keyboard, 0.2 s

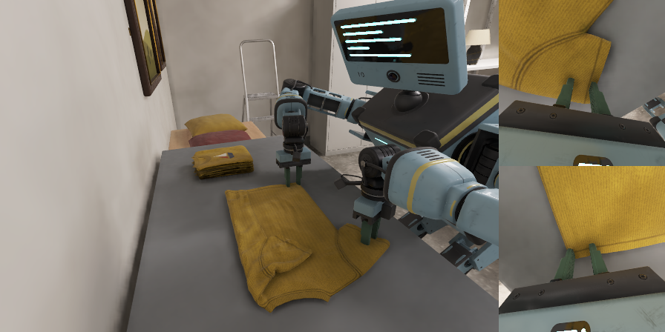R 128 469 891, 0 100 0, -98 0 -21, 28. L 275 468 574, -1 100 -1, 74 2 68, 30. Base. Camera 483, -2 41 91, 100 6 0

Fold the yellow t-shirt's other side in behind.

R> z3
